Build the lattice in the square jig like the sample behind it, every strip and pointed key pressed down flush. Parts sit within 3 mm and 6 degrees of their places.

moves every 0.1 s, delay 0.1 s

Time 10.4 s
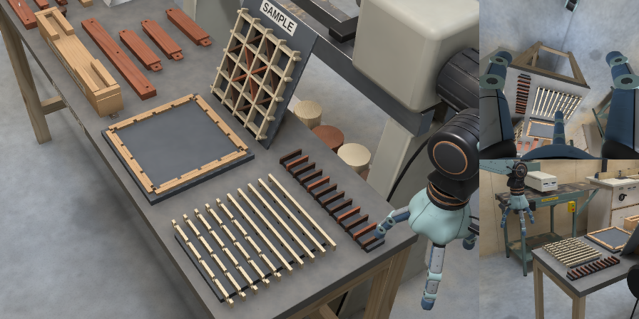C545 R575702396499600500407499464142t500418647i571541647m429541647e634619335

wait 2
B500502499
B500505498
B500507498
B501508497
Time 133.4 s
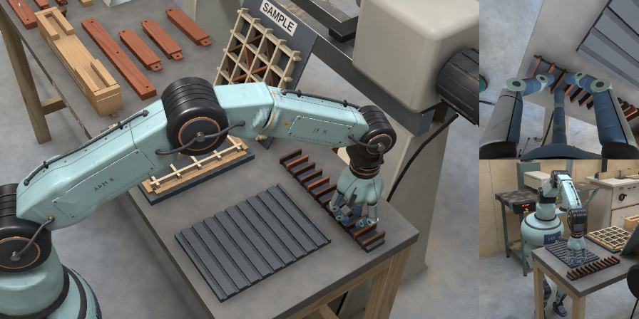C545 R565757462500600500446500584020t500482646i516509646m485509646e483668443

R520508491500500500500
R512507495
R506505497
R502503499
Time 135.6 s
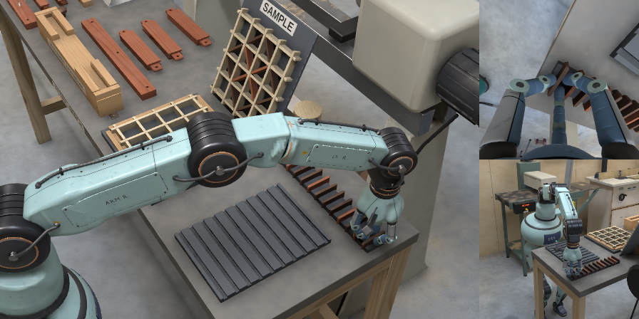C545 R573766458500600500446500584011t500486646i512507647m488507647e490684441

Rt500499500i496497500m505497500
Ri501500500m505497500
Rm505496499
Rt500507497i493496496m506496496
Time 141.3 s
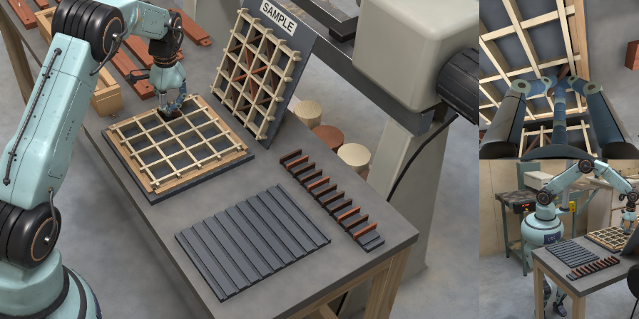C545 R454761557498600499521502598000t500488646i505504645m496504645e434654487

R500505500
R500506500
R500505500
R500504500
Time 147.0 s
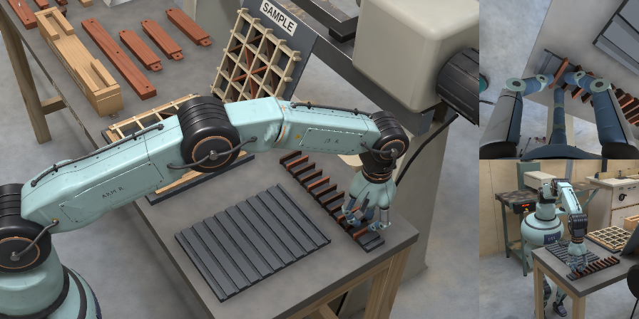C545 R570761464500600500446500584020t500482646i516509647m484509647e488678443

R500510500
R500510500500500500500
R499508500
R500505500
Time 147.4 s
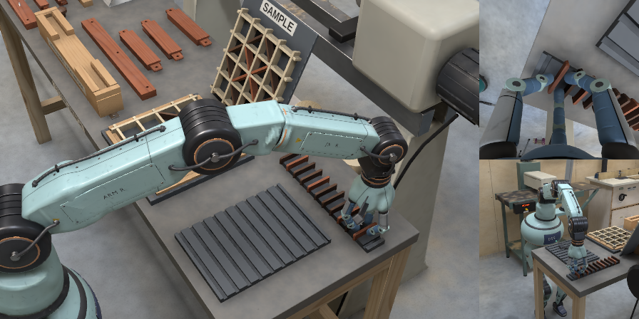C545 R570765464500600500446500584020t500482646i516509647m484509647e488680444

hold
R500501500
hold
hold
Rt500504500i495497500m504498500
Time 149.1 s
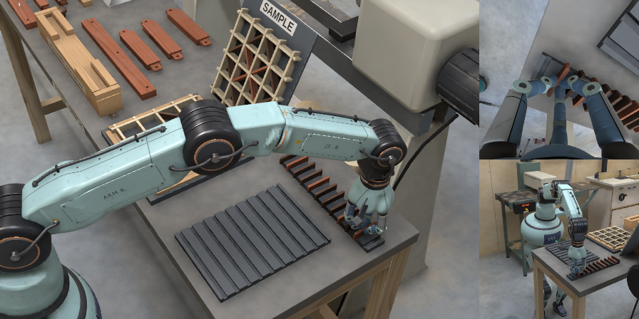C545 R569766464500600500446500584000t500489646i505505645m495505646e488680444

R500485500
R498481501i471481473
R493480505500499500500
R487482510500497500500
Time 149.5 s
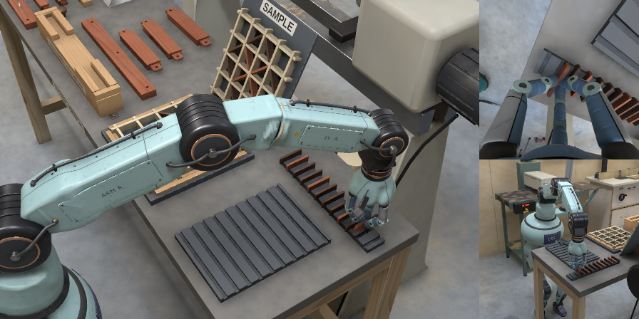C545 R568757465500600500445500584000t500489646i505505645m495505646e486675444

R478488517500495500500
R469494524500493501500
R462498529500492501500
R458500532500492500500
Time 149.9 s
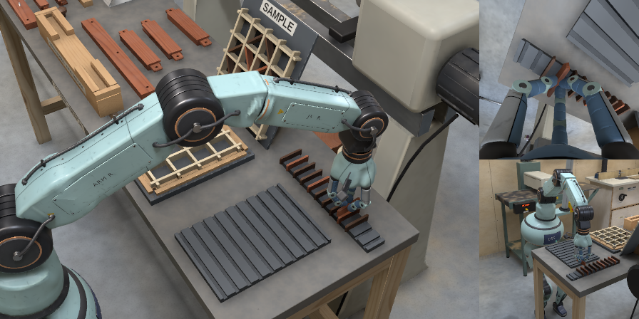C545 R558754473500600500438500579000t500489646i505505645m495505646e480666447

R456500533500491500500
R455500534500491501500
R456500534500491501500
R457499533500491500500
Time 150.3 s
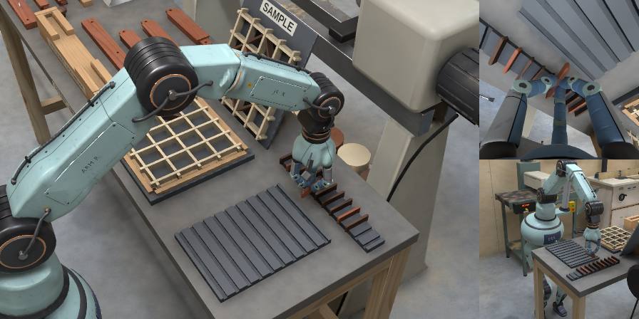C545 R538754487500600500429500570000t500489646i505505645m495505646e469654453

R457499533500490500500
R456500533501490501500
R456500533501491501500
R457500533500491501500
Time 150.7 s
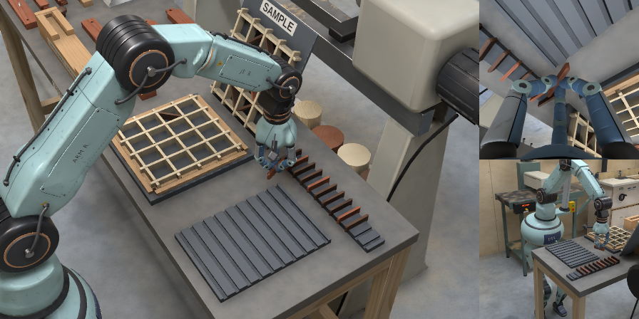C545 R519754502501600500419500559000t500489646i505505645m495505646e459647458

R456500533500491501500
R456500533500491501500
R456500533501491500500
R457500533501491500500
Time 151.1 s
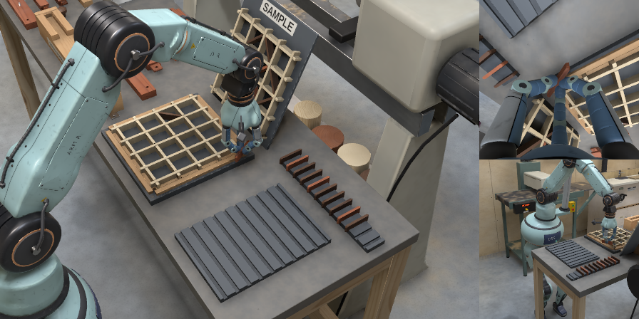C545 R497754518500600500411500545000t500489646i505505645m495505646e449643464

R456500534500491501500
R456500534500491501500
R457500533500491501500
R459500531501491500500
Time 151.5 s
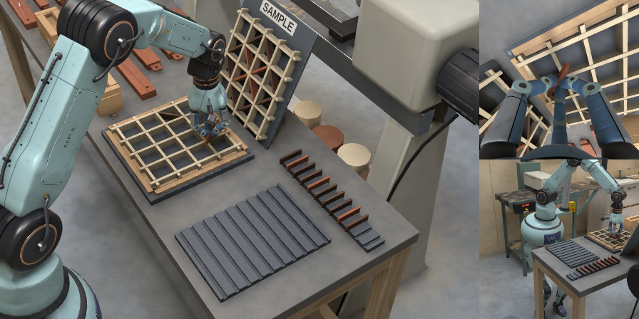C545 R477754533500600500405500532000t500489646i505505645m495505646e441643471

R462502528501492500500
R468503524500494501500
R477504518500495501500
R485505512
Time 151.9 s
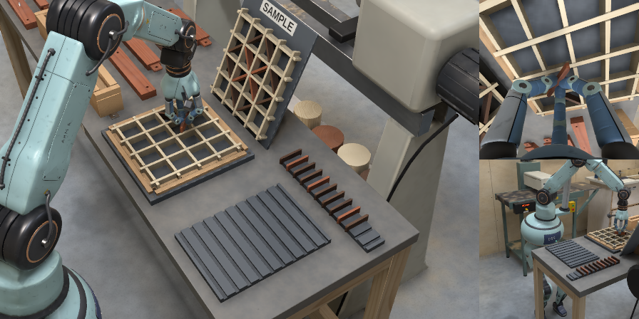C545 R463755543500600500403500523000t500489646i505505645m495505646e436644476

R492506506501498500500
R497505502
R500504500
R500503500
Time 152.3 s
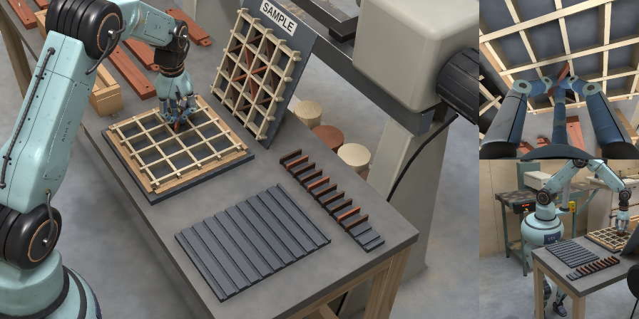C545 R461757545500600501402500521000t500489646i505505645m495505646e435645478

hold
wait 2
R501501500
R501502501499500498500
R500503501499500497500
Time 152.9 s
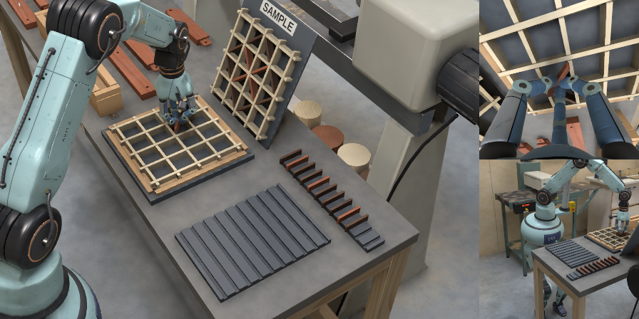C545 R461758545500600501402500521000t500489646i505505645m495505646e436646478

R500504500
R500505500
R500506500
R500505500
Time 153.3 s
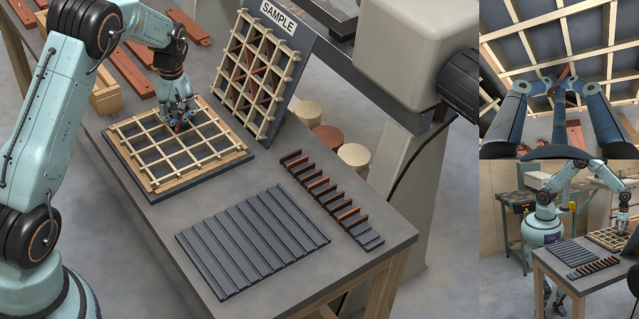C545 R461760545503600500402503521000t500489646i505505645m495505646e435646479

R500505500
R500505500
R500505500
R500504500
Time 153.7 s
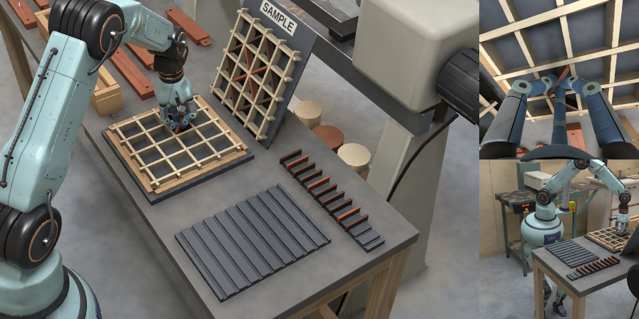C545 R461762545503600500402503521000t500489646i505505645m495505646e436647480

R500504500
R500503500
hold
hold
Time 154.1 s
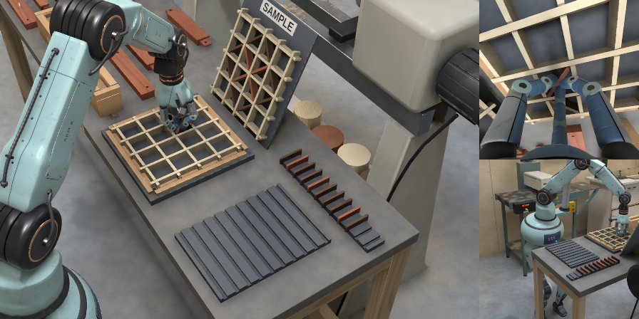C545 R461763545503600500402502521000t500489646i505505645m495505646e436648480

hold
Rt500514492i484489488m516490488
Rt500499500i499500500m501500500
Rt500498500i502501500m498501500
Rt500497500i503502500m497502500
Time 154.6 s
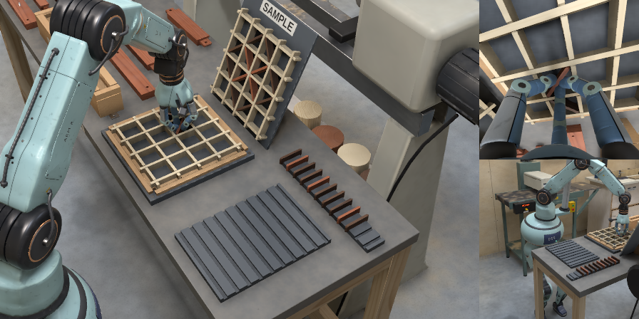C545 R461763545503600500402502521003t500487647i506505646m494505646e436648480

Rt500494499i508504500m492505500
Rt500493500i510505501m490505501
Rt500497500i511505502m488506502
Rt500501500i512505503m487506503
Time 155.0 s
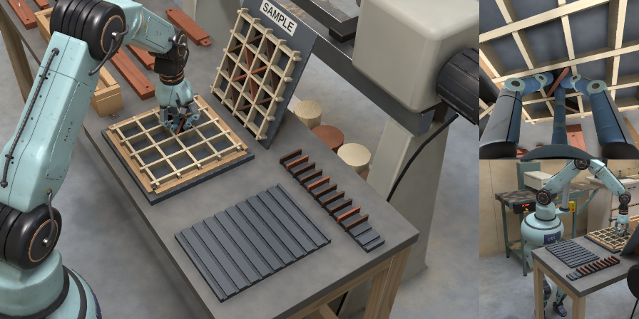C545 R461763545502600500402502521011t500480647i508506643m492506644e436648480

R499502500t500502500i513505504m486506504
R499502500i513506504m486506504
R499501500i513506505m486506505
R499499500i513506505m486507505
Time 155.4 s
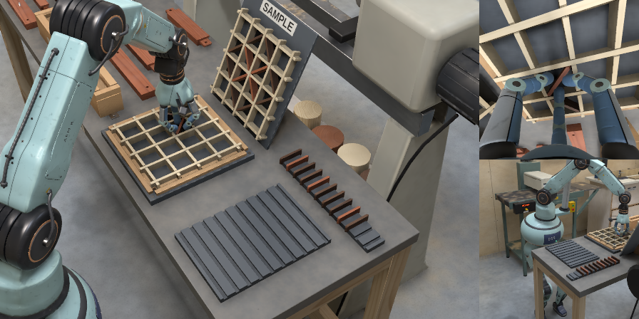C545 R461763545502600500402502521016t500482647i513507644m487507644e436648480

R499495500i512506505m487507505
R501491499i511506505
R506488495500502500500m491506504
R514487489500504500500i505504502m497503502
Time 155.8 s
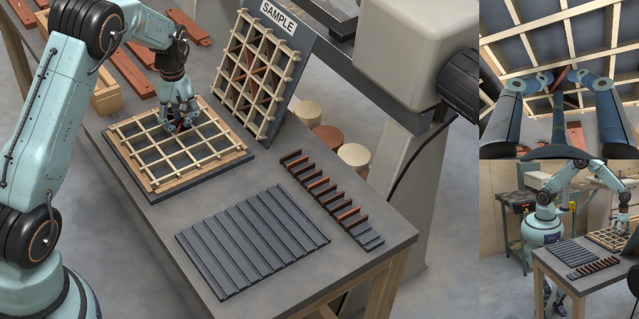C545 R462760545503600500402502521031t500482647i523512649m476512648e436646479

R524490483500505500500i495498499m507497499
R532494477500507500500i491496497m509496497
R537498472500508500500m508496497
R540500470500509500500
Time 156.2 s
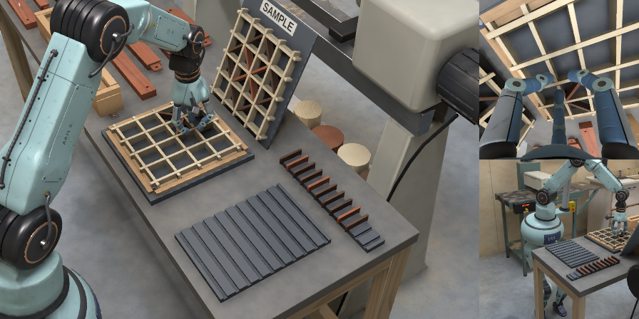C545 R473756536502600500405502530025t500482647i519511648m481511647e439644474

R542500470500509500500i498499499
R542500470499509500500
R542500470499509500500
R542500470500509500500
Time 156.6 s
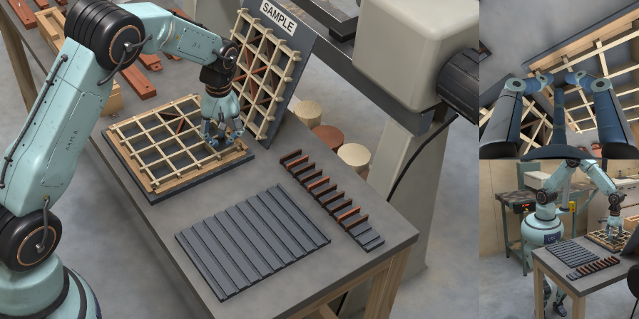C545 R492756523502600500410502543021t500482647i517510647m484509646e446643468

R541500470500509500500
R542500469500509500500
R542500469500509500500
R541500470499509500500
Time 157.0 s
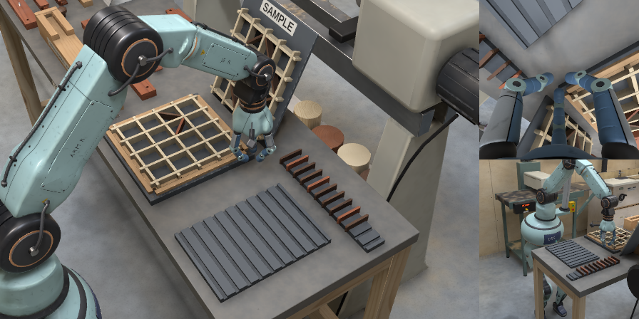C545 R511756509501600500417501555021t500482647i517509647m484509646e454645463

R541500470500509500500
R542500470500509499500
R542500469500509499500
R541500469500509500500
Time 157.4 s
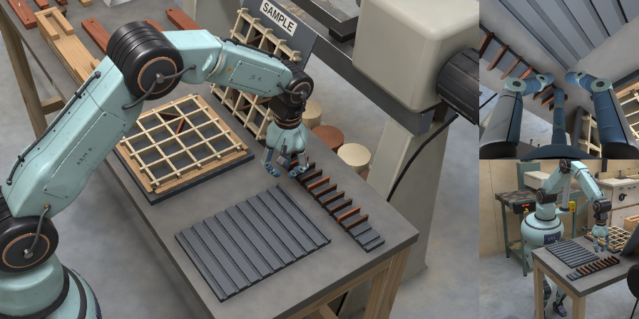C545 R529756496501600500425501566021t500482647i517509647m484509646e463650458

R542500470500509500500
R542500470500509500500
R541501471500509500500
R540503471500509499500
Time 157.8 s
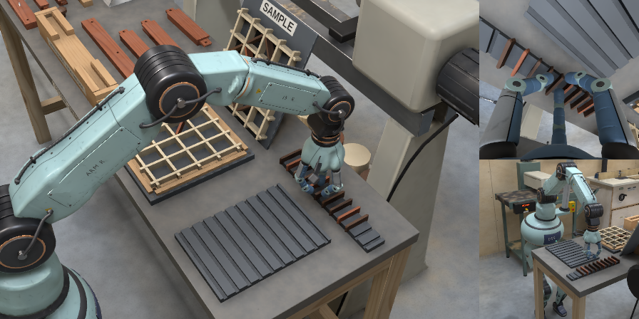C545 R548756483500600500435500576021t500482647i517509647m484509646e473658453

R536505474500508499500
R531506477500506500500
R523508483500505500500
R515508489
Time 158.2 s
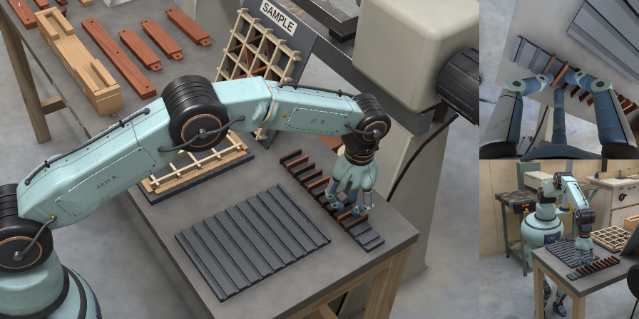C545 R564759471499600500444499583021t500482647i517509647m484509646e484673447

R508507494499502499500
R503505498
R501503500
hold
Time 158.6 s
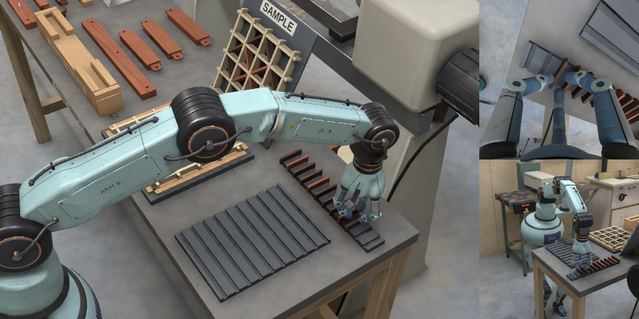C545 R566761470500600500446500584021t500482647i517509647m484509646e485675446

hold
hold
R499503500
R499507501501500500500
R500509501
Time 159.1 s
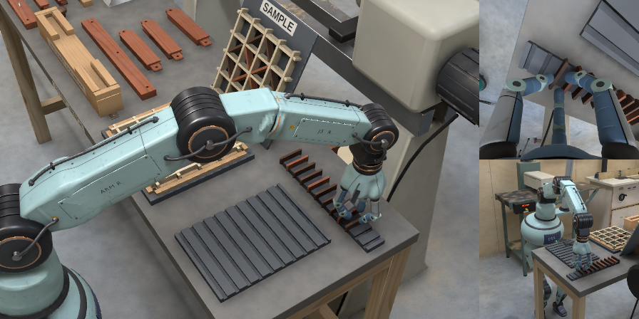C545 R566762470500600500446500584021t500482647i517509647m484509646e485675447

R500510500
R500508500
R500506500
hold
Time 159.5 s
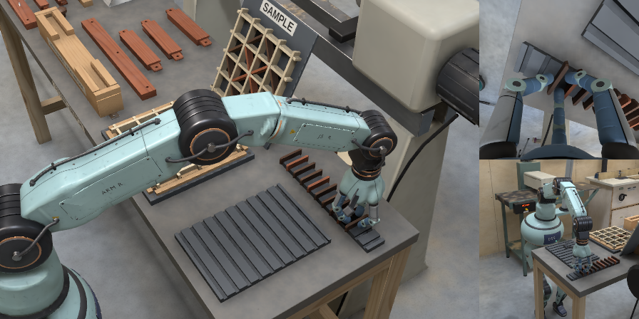C545 R566765470500600500446500584021t500482647i517509647m484509646e486677447

hold
hold
Rt500505500i496498500m504498500
hold
Rt500505500i495497500m504498500
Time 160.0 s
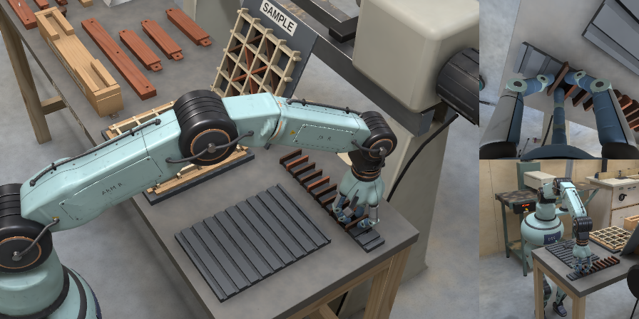C545 R566766470500600500446500584017t500484647i515509647m485508646e486677447

Rt500505500i495497500m504498500
Rt500505500i495497500m504498500
Rt500500499i495497500m504497500
Rt500499499i494496499m499500500
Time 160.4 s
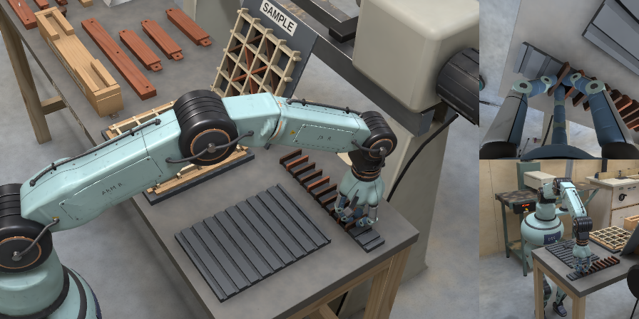C545 R566766470500600500446500584009t500488648i510507648m489507647e486677447

Ri496497499
Rt500514494i489492492m512492492
Rt500524487i479486482m525485482
Rt500530481i472481473m530482474
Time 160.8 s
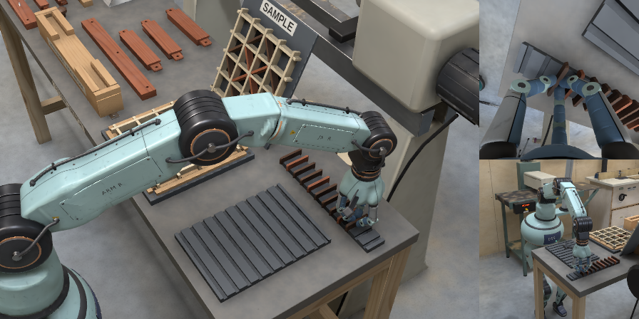C545 R566766470500600500446500584002t500488647i505505646m493505645e486677447

Ri474481474m528482475
R500498500t500527482i472482473
R500493500
R500487500
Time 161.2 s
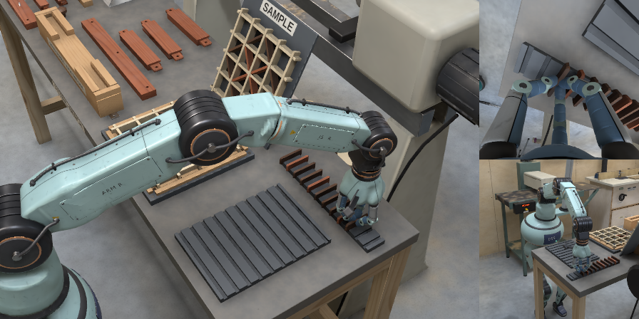C545 R566765470500600500446500584001t500489646i504505645m494505644e486677447

R499482500
R496480503500499500500
R490480507500498500500
R481485512500496500500
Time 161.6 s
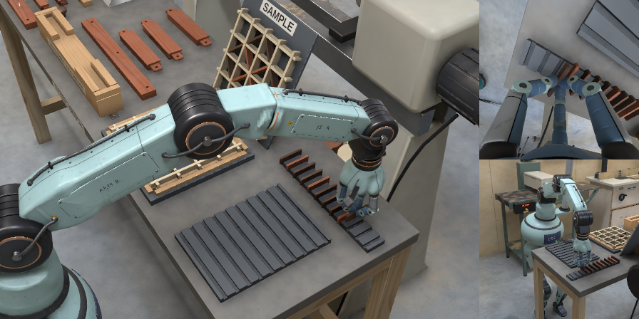C545 R564756471500600501445500583001t500489646i504505645m494505644e483671447

R472492518500495500500
R464497523500494501500
R458499528500492501500
R455499530500491500500
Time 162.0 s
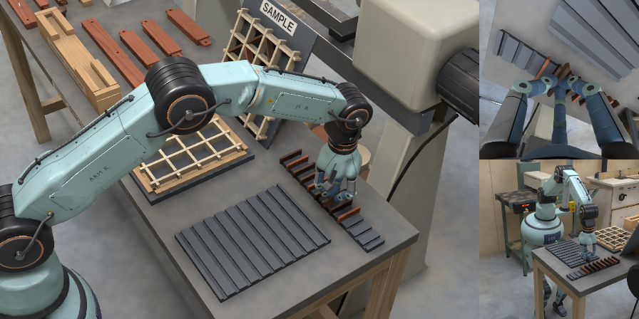C545 R548754481500600501437500578001t500489646i504505645m494505644e474659451

R454500530500492500500
R454500530500492501500
R454500530500491501500
R454500530500491500500
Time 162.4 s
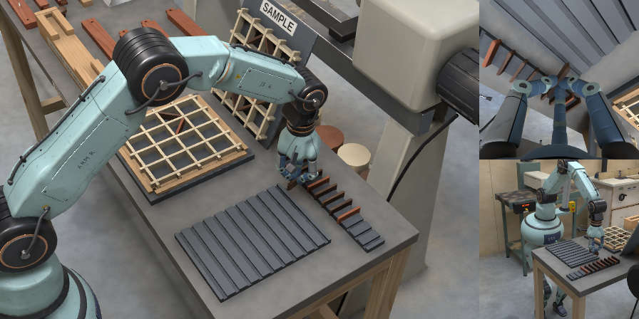C545 R530754493500600500428500570001t500489646i504505645m494505644e465651455

R453500530500492500500
R454500530500492501500
R455500530500492501500
R455500530500492501500
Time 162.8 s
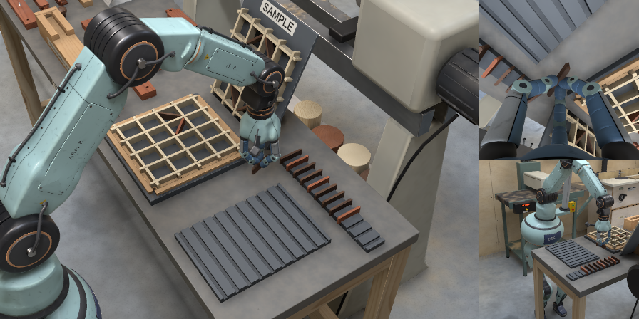C545 R510754506501600500420500560001t500489646i504505645m494505644e455644459

R454500530500491501500
R454500530500491500500
R453500530501492500500
R453500530501492501500
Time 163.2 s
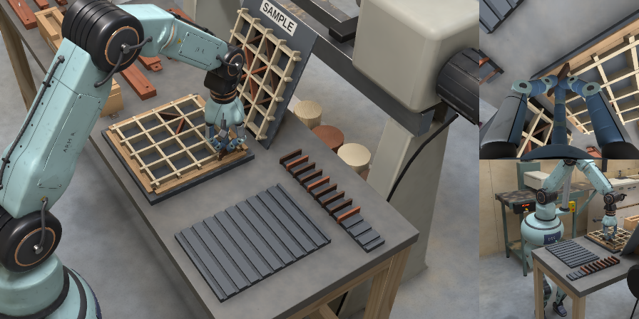C545 R489754519501600500413501549001t500489646i504505645m494505644e446641464

R455500529500492501500
R455500530500491501500
R454500530500491501500
R454500530500492501500
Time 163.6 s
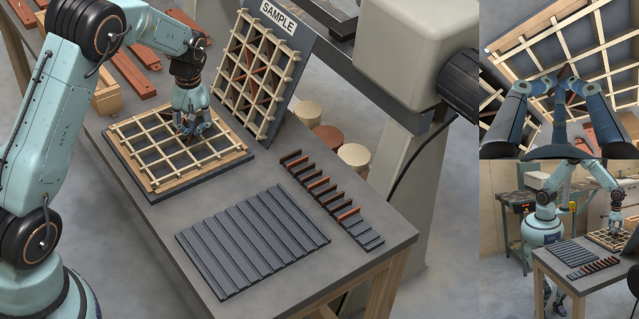C545 R469754532500600500407500537001t500489646i504505645m494505644e439640469

R455500530501492500500
R458501527501492500500
R463502524500493501500
R471503519500495501500
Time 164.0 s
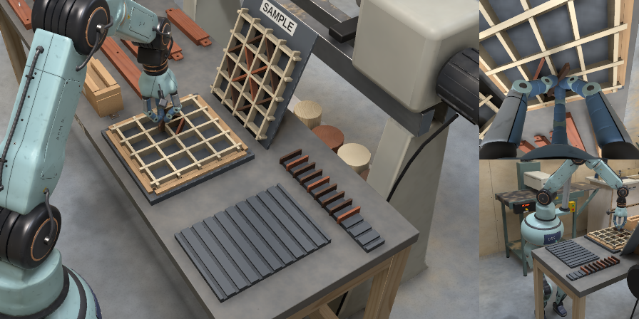C545 R449755544500600500403500526001t500489646i504505645m494505644e431641475

R480504513500497501500
R488505508501498500500
R495506504
R499505501
